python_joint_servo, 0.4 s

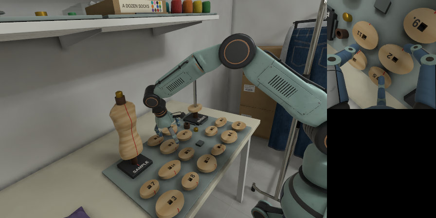R joints -29 33 80 -28 68 -56, 502 180 96, 5 -38 -93, -13 92 -38, 106, tips 0 -61 147, 53 30 147, -53 31 147. Torso joints 156. Base. Camera -63 650 569, 72 -55 -41, -64 -76 -10
arm.servo_j([-0.502, 0.582, 1.401, -0.497, 1.180, -0.969])
arm.gripper.move(0.106)
arm.move_thumb(0.000, -0.061, 0.147)
arm.move_index(0.053, 0.030, 0.147)
arm.move_middle(-0.053, 0.031, 0.147)
torso.move(0.156)
base.move(0.000, 0.000, 0.000)

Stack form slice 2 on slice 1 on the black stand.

arm.servo_j([-0.503, 0.591, 1.391, -0.489, 1.184, -0.988])
arm.gripper.move(0.107)
arm.move_index(0.054, 0.030, 0.147)
arm.move_middle(-0.054, 0.031, 0.147)
